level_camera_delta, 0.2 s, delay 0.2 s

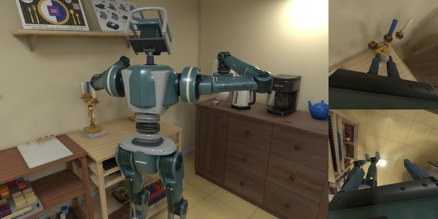R 336 287 1279, 0 100 0, 94 0 -35, 110. L -304 267 1859, 0 71 70, 100 0 1, 20. Base. Camera 696, 0 28 96, 100 2 0

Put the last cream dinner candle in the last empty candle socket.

R500500500 L450507571500500501490 B500500500
